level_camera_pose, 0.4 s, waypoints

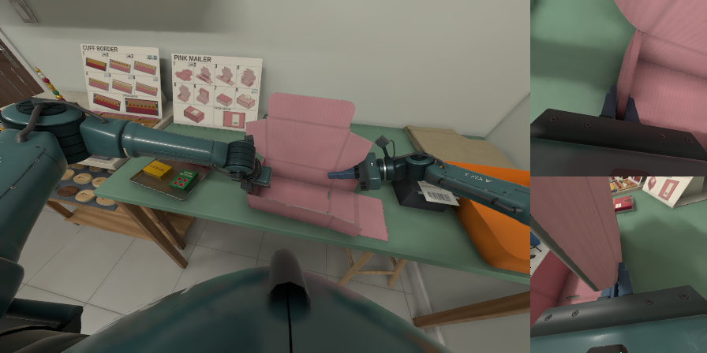R 209 396 396, -89 38 25, 26 -3 97, 3. L -25 431 389, 13 88 45, 97 -1 -26, 9. Base. Head 5 46. Camera 460, 0 72 70, 100 0 0
R552599349411538525526497597003 L494608347513588545597499474009 B500500500 E500500

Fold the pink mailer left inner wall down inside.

R552600348411539522523497597000 L494614348511589545597500477005
